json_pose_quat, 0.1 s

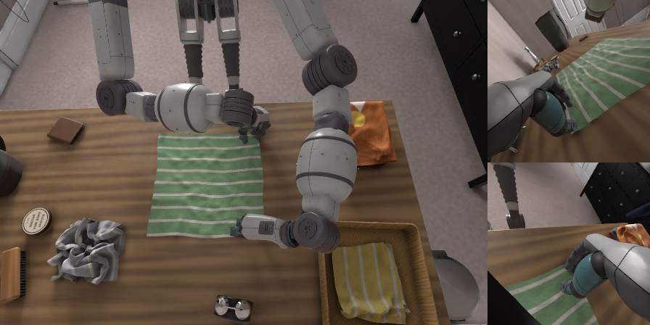R 510 200 805, 17 -18 -97, -68 69 -24, 30, tips 21 33 153, 30 83 154, 5 83 154. L 843 209 806, -3 -20 -98, 9 98 -20, 31, tips 21 -32 153, 30 -83 155, 6 -83 154. Base. Camera 989 235 1641, -41 -6 -91, -2 100 -6
{"right": {"position": [0.510, 0.200, 0.805], "rotation": [0.043, -0.378, 0.918, -0.116], "gripper": 0.030, "thumb": [0.021, 0.033, 0.153], "index": [0.030, 0.083, 0.154], "middle": [0.005, 0.083, 0.154]}, "left": {"position": [0.843, 0.209, 0.806], "rotation": [0.009, -0.044, -0.994, 0.101], "gripper": 0.031, "thumb": [0.021, -0.032, 0.153], "index": [0.030, -0.083, 0.155], "middle": [0.006, -0.083, 0.154]}, "base": [0.000, 0.000, 0.000]}

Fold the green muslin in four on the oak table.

{"right": {"position": [0.511, 0.211, 0.800], "rotation": [0.047, -0.376, 0.918, -0.117], "gripper": 0.035, "thumb": [0.022, 0.032, 0.153], "index": [0.030, 0.093, 0.156], "middle": [0.005, 0.084, 0.155]}, "left": {"position": [0.843, 0.224, 0.799], "rotation": [0.008, -0.041, -0.994, 0.102], "gripper": 0.041, "thumb": [0.021, -0.022, 0.154], "middle": [0.006, -0.084, 0.155]}}
